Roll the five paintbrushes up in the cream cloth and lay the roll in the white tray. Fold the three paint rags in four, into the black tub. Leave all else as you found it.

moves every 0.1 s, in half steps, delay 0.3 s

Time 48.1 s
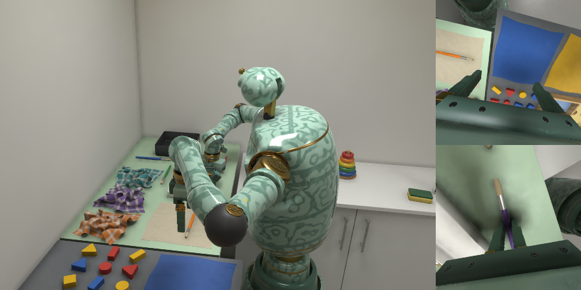C524 R497718626500600500592501461016e531655689 L480671493501600500485500401110e508628427

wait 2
R500488500
R497476499
R492462496
R491454490
R487452479500498500500
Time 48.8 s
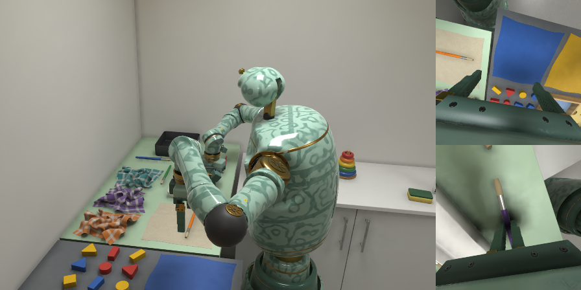C524 R497717626500600500592501461012e531655689 L480671493501600500486500401110e508628427

R483456466500496500500
R479470446500494500500
R478484431499494498500
R478494423500492500500
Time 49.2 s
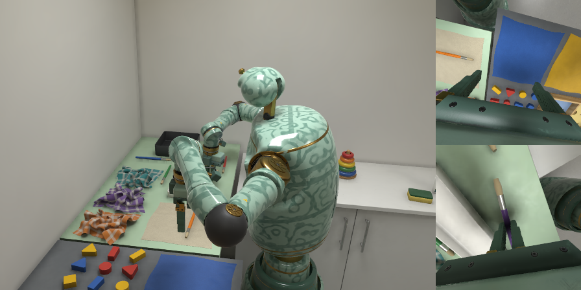C524 R495709624499600500592501461012e527652688 L480671493501600500486500401110e508628427

R477496419500490500500
R475498420498490501500
R475498420498492501500
R477498421498492501500
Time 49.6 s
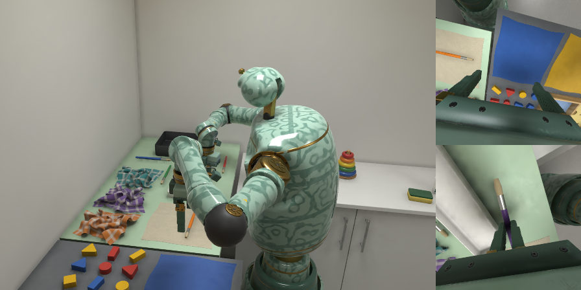C524 R490704609500600501594500466012e507654676 L480671493501600500485500401110e508628427

R477498419498492501500e443498426
R477498419498490501500
R475496420500490500500
R477498421500492500500
